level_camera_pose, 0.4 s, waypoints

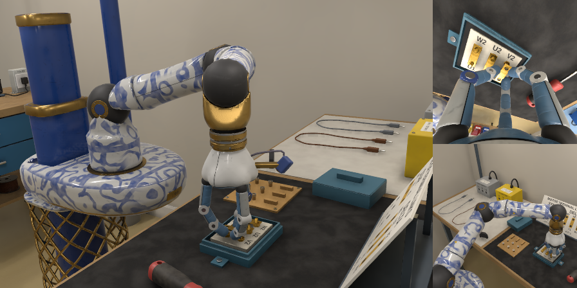R 9 356 630, 0 100 0, -55 0 -83, 14, tips 0 -17 147, 11 8 146, -11 8 146. Base. Camera 402, -2 31 95, 100 5 0
R502589407500600500445500417014t500500500i500500500m500500500 B500500500

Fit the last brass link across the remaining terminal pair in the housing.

R502591407500600500445500417001t500507497i497496498m503496498
